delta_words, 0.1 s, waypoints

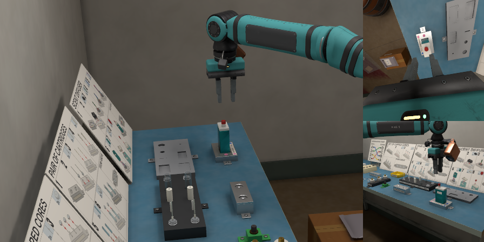R 100 621 1756, -1 100 1, -100 -1 -8, 30. Camera 818, -2 37 93, 100 6 0

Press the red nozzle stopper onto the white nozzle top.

R right 9 up 24 away 1 tipaway 0
